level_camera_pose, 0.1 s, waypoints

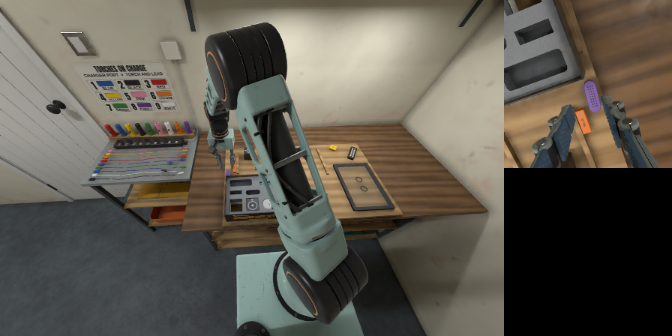R -119 599 505, 1 100 -1, -100 1 1, 40. Base. Camera 724, 0 78 63, 100 0 0
R470650376501600499400501501040 B500500500

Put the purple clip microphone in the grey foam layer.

R469659379500600500400500495040
